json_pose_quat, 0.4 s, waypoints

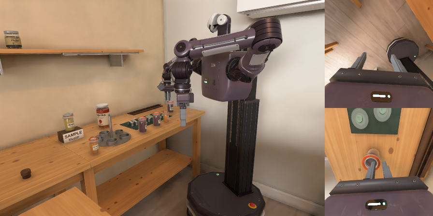R 163 -641 121, 0 0 -100, 59 -81 0, 20. L 447 287 233, -1 1 -100, -38 -93 0, 73. Base. Camera 785 1013 494, -31 -92 -25, -94 33 -3
{"right": {"position": [0.163, -0.641, 0.121], "rotation": [0.000, -0.951, -0.310, -0.001], "gripper": 0.020}, "left": {"position": [0.447, 0.287, 0.233], "rotation": [0.002, -0.981, 0.193, 0.004], "gripper": 0.073}, "base": [0.000, 0.000, 0.000]}

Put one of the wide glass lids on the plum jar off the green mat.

{"right": {"position": [0.215, -0.615, 0.120], "rotation": [0.002, -0.951, -0.309, 0.000], "gripper": 0.042}}
